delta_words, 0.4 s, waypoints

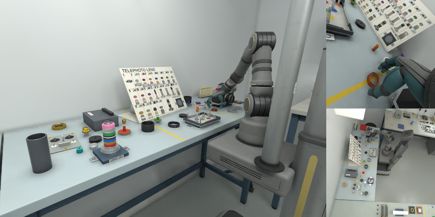R 334 286 1075, 0 100 0, -94 0 34, 55, tips 12 5 104, 20 73 105, 5 73 105. Base. Camera 314, 0 27 96, 100 -2 0

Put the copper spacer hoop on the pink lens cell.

R left 1 down 19 away 2 tipaway 0 open 1t500499500i500500500m500500500 B500500500
